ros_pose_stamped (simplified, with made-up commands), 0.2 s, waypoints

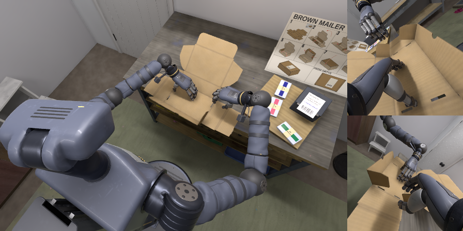R 546 -160 895, 3 25 -97, 11 96 25, 34, tips 15 23 124, 21 71 126, 4 72 125, -13 72 121, -28 74 109. L 559 51 815, -6 -4 -100, 4 100 -4, 96, tips 15 13 122, 21 -106 124, 4 -106 126, -12 -107 121, -28 -105 102. Base. Camera 94 -258 1722, 32 29 -90, 49 -86 -11
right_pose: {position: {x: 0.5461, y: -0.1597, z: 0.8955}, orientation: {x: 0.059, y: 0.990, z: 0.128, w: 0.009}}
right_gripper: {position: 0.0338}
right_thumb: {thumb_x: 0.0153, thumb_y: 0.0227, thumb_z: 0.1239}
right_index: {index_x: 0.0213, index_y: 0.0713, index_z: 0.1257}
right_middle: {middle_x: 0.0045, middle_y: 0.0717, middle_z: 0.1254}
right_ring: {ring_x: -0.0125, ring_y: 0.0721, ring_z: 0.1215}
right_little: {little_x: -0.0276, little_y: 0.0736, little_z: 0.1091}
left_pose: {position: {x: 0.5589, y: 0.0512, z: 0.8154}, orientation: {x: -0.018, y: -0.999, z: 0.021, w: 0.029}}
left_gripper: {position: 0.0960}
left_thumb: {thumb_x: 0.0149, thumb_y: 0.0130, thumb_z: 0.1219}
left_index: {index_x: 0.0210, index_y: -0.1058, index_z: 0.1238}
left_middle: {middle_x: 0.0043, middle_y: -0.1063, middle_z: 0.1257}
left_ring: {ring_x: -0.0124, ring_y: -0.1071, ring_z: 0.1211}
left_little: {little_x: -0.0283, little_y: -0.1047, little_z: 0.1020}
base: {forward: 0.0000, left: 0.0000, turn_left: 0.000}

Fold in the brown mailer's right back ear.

right_pose: {position: {x: 0.5553, y: -0.1590, z: 0.9091}, orientation: {x: 0.038, y: 0.996, z: 0.075, w: 0.003}}
right_gripper: {position: 0.0339}
right_thumb: {thumb_x: 0.0154, thumb_y: 0.0226, thumb_z: 0.1239}
right_index: {index_x: 0.0210, index_y: 0.0721, index_z: 0.1254}
right_middle: {middle_x: 0.0045, middle_y: 0.0716, middle_z: 0.1254}
right_ring: {ring_x: -0.0126, ring_y: 0.0718, ring_z: 0.1217}
right_little: {little_x: -0.0277, little_y: 0.0737, little_z: 0.1091}
left_pose: {position: {x: 0.5580, y: 0.0532, z: 0.8041}, orientation: {x: -0.019, y: -0.999, z: 0.016, w: 0.036}}
left_gripper: {position: 0.0895}
left_thumb: {thumb_x: 0.0136, thumb_y: 0.0069, thumb_z: 0.1229}
left_middle: {middle_x: 0.0041, middle_y: -0.0993, middle_z: 0.1275}
left_ring: {ring_x: -0.0124, ring_y: -0.1080, ring_z: 0.1213}
left_little: {little_x: -0.0282, little_y: -0.1055, little_z: 0.1012}
base: {forward: 0.0002, left: 0.0000, turn_left: 0.000}
